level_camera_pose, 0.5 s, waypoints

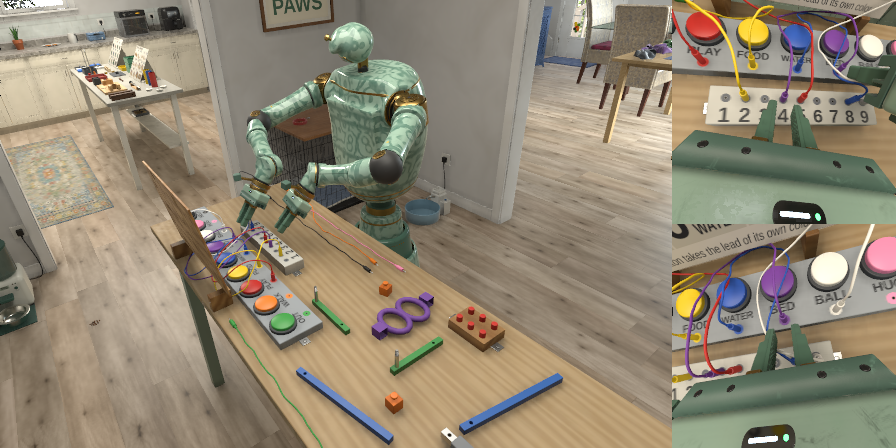R -368 748 1331, -50 78 -37, -59 0 81, 21. L -229 737 1260, -63 72 -29, -42 1 91, 21. Base. Camera 836, -3 50 86, 100 6 0
R408687583450578463441500581021 L443684565437572471458501591021 B500500500

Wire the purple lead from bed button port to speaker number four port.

R416680598460588476426484566024 L460678562453585475477515596024
